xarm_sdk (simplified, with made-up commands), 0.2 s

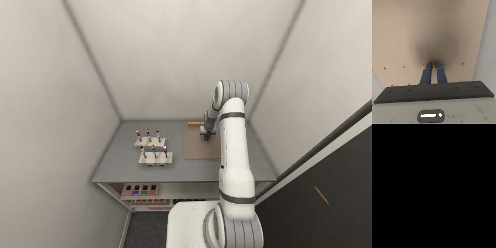R 611 -26 880, 1 0 -100, 0 -100 0, 12. Base. Camera 7 148 1617, 72 -2 -69, -3 -100 0
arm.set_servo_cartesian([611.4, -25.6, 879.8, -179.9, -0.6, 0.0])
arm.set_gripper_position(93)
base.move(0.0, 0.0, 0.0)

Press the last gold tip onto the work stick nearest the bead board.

arm.set_servo_cartesian([609.4, -22.0, 908.9, -179.9, -0.6, 0.0])
arm.set_gripper_position(3)
base.move(-0.1, 0.0, 0.0)
